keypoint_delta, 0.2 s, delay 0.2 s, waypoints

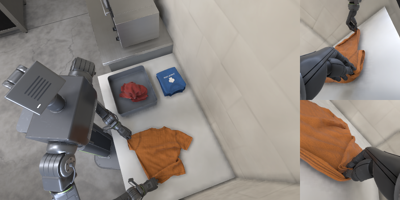R -39 1182 -52, 16 98 8, 88 -18 44, 0, tips 14 33 105, 18 45 106, 3 44 107, -11 39 103, -23 40 92. L -218 1182 219, 24 95 -20, -74 31 60, 0, tips 10 -44 103, 19 -43 106, 2 -48 108, -11 -38 102, -23 -40 92. Base. Camera 1208, -5 92 40, 100 5 0

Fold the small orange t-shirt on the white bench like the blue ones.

R490506494473507485535493515t498482499i499520499m501519498r499521500l499520500 L496508498477510519523490481t504529501i499481499m502488496r500480500l499483500 B500500500
